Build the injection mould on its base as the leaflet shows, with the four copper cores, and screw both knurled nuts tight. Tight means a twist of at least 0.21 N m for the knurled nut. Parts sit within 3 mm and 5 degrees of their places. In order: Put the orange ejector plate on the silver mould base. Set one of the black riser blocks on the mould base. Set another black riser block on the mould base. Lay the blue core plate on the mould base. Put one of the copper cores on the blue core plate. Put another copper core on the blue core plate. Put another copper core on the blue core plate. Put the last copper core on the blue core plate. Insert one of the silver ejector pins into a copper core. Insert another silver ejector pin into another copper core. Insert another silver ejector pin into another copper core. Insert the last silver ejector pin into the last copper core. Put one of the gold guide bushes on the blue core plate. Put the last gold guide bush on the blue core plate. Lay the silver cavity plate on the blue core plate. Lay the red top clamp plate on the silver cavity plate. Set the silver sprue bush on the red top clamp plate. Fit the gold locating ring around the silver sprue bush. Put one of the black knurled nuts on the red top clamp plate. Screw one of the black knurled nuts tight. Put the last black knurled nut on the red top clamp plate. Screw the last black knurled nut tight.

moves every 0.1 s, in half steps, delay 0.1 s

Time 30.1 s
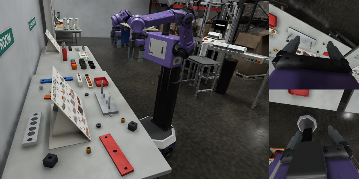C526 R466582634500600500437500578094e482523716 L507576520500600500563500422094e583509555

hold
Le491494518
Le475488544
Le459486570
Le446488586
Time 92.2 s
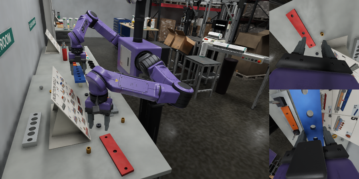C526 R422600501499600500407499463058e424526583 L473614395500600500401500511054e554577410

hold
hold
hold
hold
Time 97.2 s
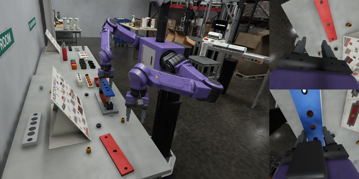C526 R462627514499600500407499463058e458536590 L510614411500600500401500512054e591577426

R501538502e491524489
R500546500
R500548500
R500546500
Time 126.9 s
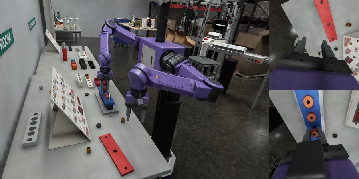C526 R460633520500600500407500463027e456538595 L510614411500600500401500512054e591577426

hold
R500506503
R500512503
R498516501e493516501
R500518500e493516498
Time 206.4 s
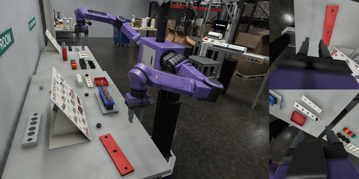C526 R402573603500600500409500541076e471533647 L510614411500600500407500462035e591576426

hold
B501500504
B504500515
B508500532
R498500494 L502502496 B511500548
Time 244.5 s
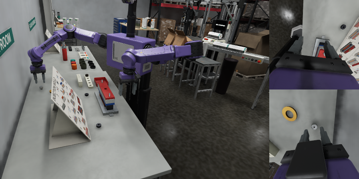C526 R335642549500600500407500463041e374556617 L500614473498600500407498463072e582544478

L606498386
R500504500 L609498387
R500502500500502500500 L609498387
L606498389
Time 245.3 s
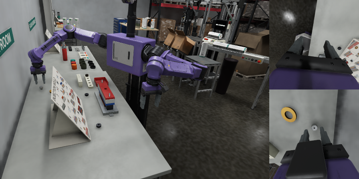C526 R335643549500600500407500463041e374556616 L531614440499600501407499463072e598576488

L533500465
L524498475
L516500484
L508500491
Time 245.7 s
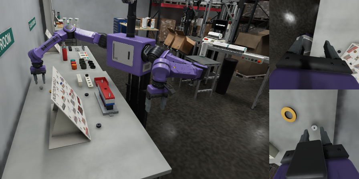C526 R335643549500600500407500463041e374556616 L535614435499600500407500463072e599576488

hold
hold
hold
R500514500
R499530498
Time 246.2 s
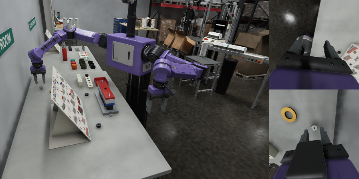C526 R335643549500600500407500463041e374556616 L536614435500600500407500463072e598576488

R499540498503500500500
R500542500
R500536500
R501528502e499514498
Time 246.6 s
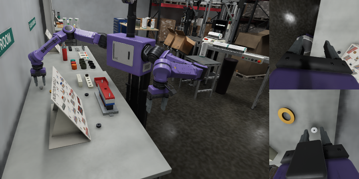C526 R335648548500600500407500463041e374557614 L536614435500600500407500463072e598576488

R500520500
R498514501
hold
R500506500
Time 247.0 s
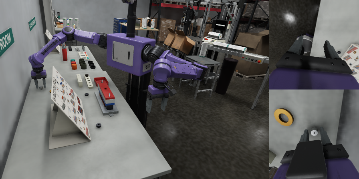C526 R335652548500600501407500463041e373559613 L536614435500600500407500463072e598576488

hold
hold
hold
R500500500500500500460
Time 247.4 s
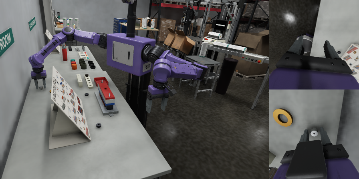C526 R335652548500600501407500463041e373560613 L536614435500600500407500463072e598576488

hold
hold
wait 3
R503484500
R512466498
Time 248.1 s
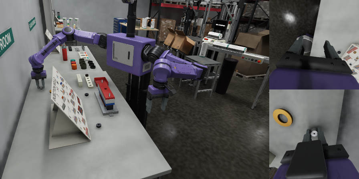C526 R335652548500600501407500463025e373560613 L536614435500600500407500463072e598576488

R535446492
R561434483
R593430475
R617430468500498500500e510464525
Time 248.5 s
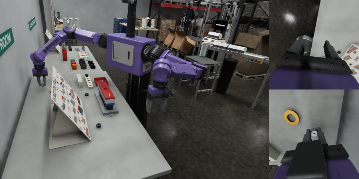C526 R341645547500600500407500464025e374557616 L536614435500600500407500463072e598576488

R633436466e510468518
R640440462
R643444462
R646448463
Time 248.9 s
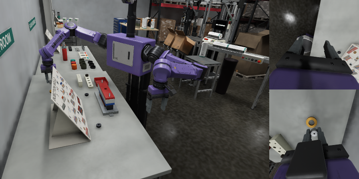C526 R360635542499600500407499463025e375551619 L536614435500600500407500463072e598576488

R647452461e511456473
R650454462e512454461
R650458462e514452452
R650460462e518448443
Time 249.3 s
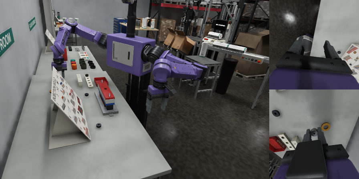C526 R385627535499600501407499463025e378543613 L536614435500600500407500463072e598576488

R650462462
R650464462
R651464460
R653466459499500498500e542448413
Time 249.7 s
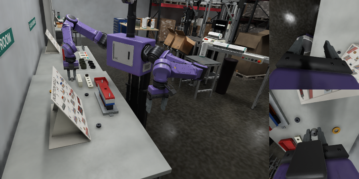C526 R407622529499600501407499463025e382534602 L536614435500600500407500463072e598576488

R654470461e550454410
R654474461e556458407
R654478461e565460402
R654480461e572464402
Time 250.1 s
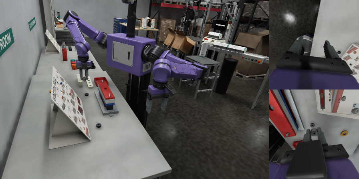C526 R429617523499600500407499463025e390527588 L536614435500600500407500463072e598576488

R656486459e579472401
R653494462
R637506465
R615518472
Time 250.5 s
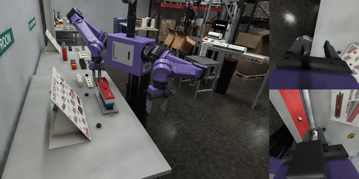C526 R452616518499600501407499463025e403522573 L536614435500600500407500463072e598576488

R578530482
R546534490
R522532495
R507524499
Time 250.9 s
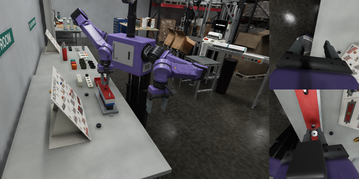C526 R461620515499600501407500463025e410523566 L536614435500600500407500463072e598576488

R503518500499498498500
R501512502e494512492
R500508500e493510495
hold
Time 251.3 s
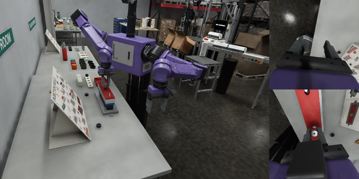C526 R462623515500600500407500462025e410524565 L536614435500600500407500463072e598576488

hold
R500500500
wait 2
R500506500
R498512501503500500500
R498518501
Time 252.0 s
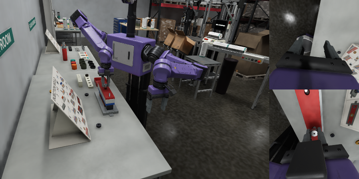C526 R462624515500600500407500462025e409525564 L536614435500600500407500463072e598576488

R500518500
R500518500500500500500
R500516500
R500514500
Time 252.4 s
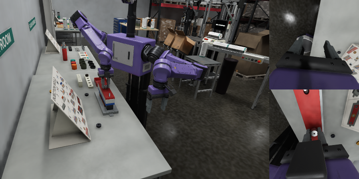C526 R462626515500600501407500462025e410526563 L536614435500600500407500463072e598576488

R500512500
hold
hold
hold
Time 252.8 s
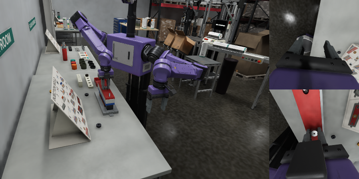C526 R462628515500600501407500462025e410527562 L536614435500600500407500463072e598576488

R498502501500500500540
R498502501500500500540
R500502500500500500525
R500500500
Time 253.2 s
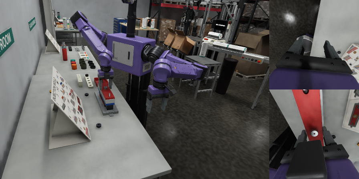C526 R462628515500600501407500462065e410527562 L536614435500600500407500463072e598576488

R500498500
R500482500
R497466503
R479454507
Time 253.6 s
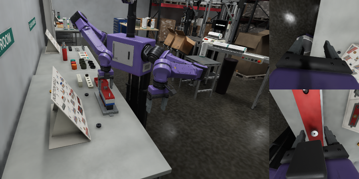C526 R462627515500600501407500462067e410526563 L536614435500600500407500463072e598576488

R456452513e463484546
R420462522e440492565
R388474531e424500581
R364488537e417510594
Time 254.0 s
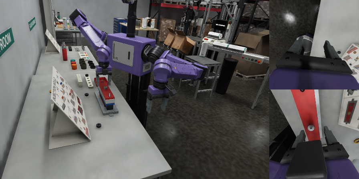C526 R455621517500600501407500462067e403524571 L536614435499600500407499463072e598576488

R354498540e417518600
R351508543e421528602
R350514544e426534602
R348520543e433538605
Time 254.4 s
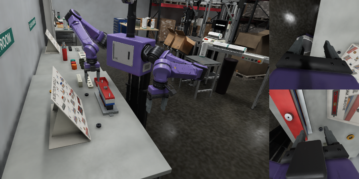C526 R433620523501600500407501462067e390528587 L536614435499600500407500463072e598576488

R348524543e442544600
R348528543e451548595
R348532543500502503500e459552591
R348536543
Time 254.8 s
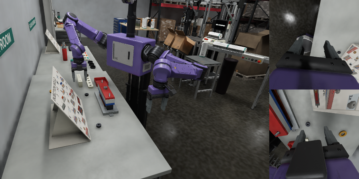C526 R410623529501600500407501462067e382535602 L536614435499600500407500463072e598576488

R350538541
R350542541
R351546543e479556559
R353552542
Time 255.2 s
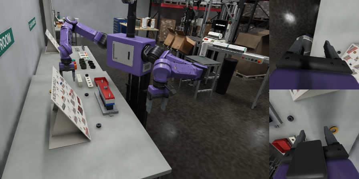C526 R388629535500600500407500463067e378543613 L536614435499600500407499463072e598576488

R358558542500500500500
R374564536
R396566531
R428560520
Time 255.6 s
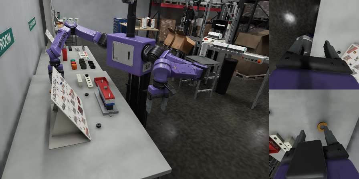C526 R369636540501600500407501463067e376549617 L536614435499600500407500463072e598576488

R458552512
R480538504
R491528502
R496518501
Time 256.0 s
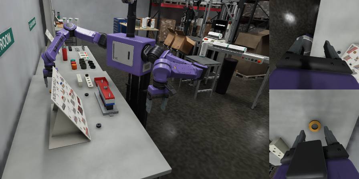C526 R361645542501600500407501463067e375552616 L536614435500600500407500463072e598576488

R498512501
R500508500
hold
hold
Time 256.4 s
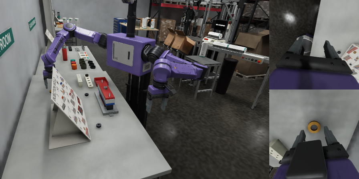C526 R360647542500600500407500463067e374553615 L536614435500600500407500463072e598576488

hold
R500514500
R501526502501500502500e496514493
R501536502
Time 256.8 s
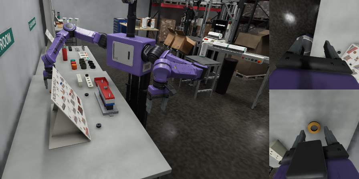C526 R360649542500600500407500463067e374554615 L536614435500600500407500463072e598576488

R500536500
R500530500
R500524500
R500518500
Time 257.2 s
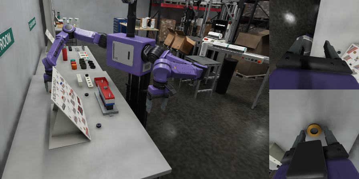C526 R360654542500600500407500463067e374556613 L536614435500600500407500463072e598576488

R501514502
hold
hold
hold
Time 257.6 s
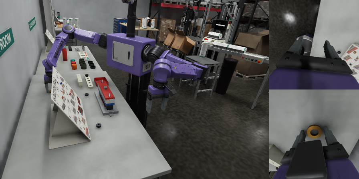C526 R360655542500600500407500463067e374556612 L536614435500600500407500463072e598576488

R500500500
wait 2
R500500500500500500460
R500500500500500500460
R500500500500500500460
R500500500500500500490
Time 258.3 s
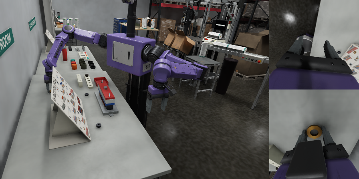C526 R360656542500600500407500463051e374556612 L536614435500600500407500463072e598576488

R500500500500500500490
R500500500500500500490
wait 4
R502484499
R509464498
R532442492
R563426485
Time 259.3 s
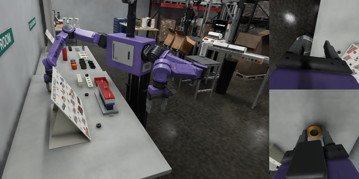C526 R361653542500600500407500463051e374556613 L536614435500600500407500463072e598576488

R592418476e510462502
R614418468
R627424465
R634428464
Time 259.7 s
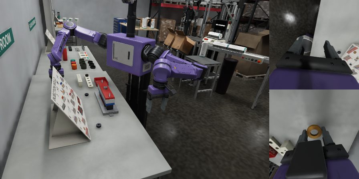C526 R376640538499600500407499463051e376548613 L536614435500600500407500463072e598576488

R638434463e518446456
R641438464
R644442464
R646446463
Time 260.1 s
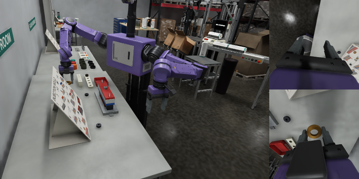C526 R397630532499600500407499463051e379539606 L536614435500600500407500463072e598576488

R646448463e538444424
R647450461499500498500e544448422
R647454461e550452417
R650458462e561452413
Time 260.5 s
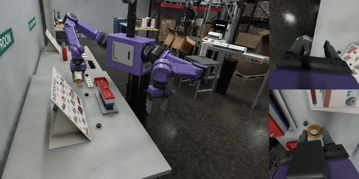C526 R416623527499600500407499463051e384532597 L536614435500600500407500463072e598576488

R651462460e568456410
R651466460e575462409
R653472459e580468408
R650480462e584476410
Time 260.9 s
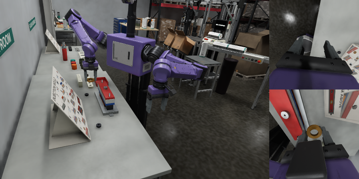C526 R438618521499600500407499463051e393525584 L536614435500600500407500463072e598576488

R635496466
R612512472
R577526480
R545532489
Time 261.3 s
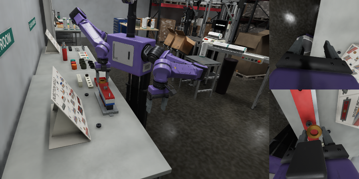C526 R458617516499600500407499463051e406522571 L536614435500600500407500463072e598576488

R519530495
R506524498
R502518499
R503512500
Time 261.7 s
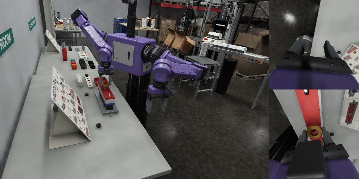C526 R462622515500600500407500463051e410524565 L536614435500600500407500463072e598576488

hold
R500504500
hold
R498500501
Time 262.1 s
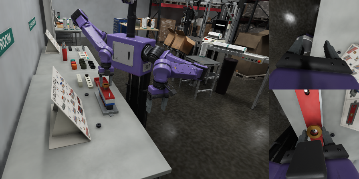C526 R462623515500600500407500463051e410524565 L536614435500600500407500463072e598576488

hold
hold
R498506501
R498512501502500499500
R498518501
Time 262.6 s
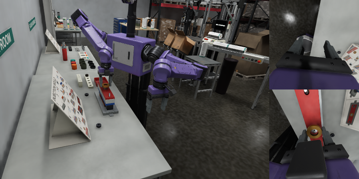C526 R462624515500600500407500463051e410524564 L536614435500600500407500463072e598576488

R498520501e497514490
R498520501e497512490
R498518501e498512491
R500514500e499508493
